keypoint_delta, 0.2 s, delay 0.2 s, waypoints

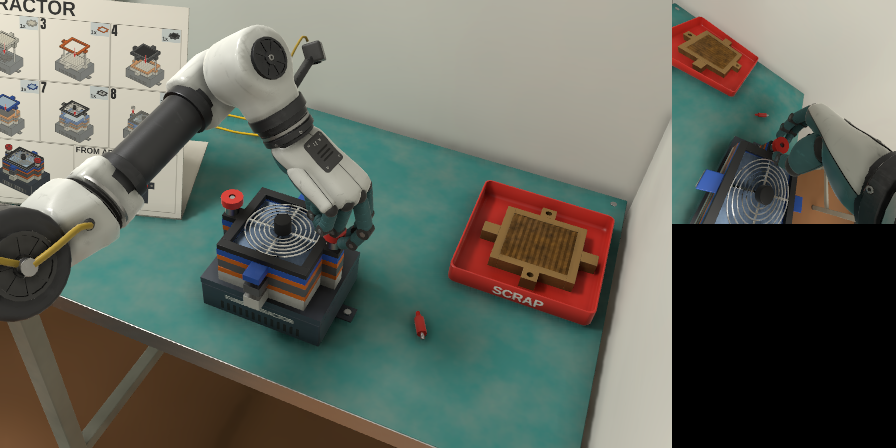R 30 588 615, 0 100 1, 87 0 -50, 20, tips 15 30 124, 23 64 125, 6 64 125, -10 42 57, -22 42 52. Base. Camera 733, 4 69 73, 100 -6 0

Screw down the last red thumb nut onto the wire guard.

R502500502483499484512500508t500493500i500506500m501506500r501500501l500499501 B500500500
